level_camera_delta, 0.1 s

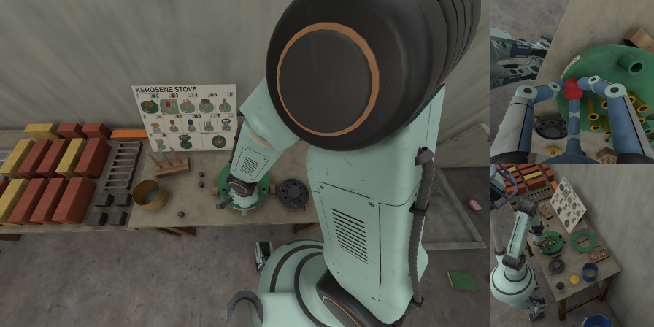R -4 664 185, 0 100 1, -4 -1 100, 25, tips 0 -19 145, 20 7 145, -16 14 145. Base. Head 0 62. Camera 747, 0 89 46, 100 0 0

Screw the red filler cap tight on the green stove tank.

R500499500500500500496t500529481i458485468m532472470 B500500500 E500499
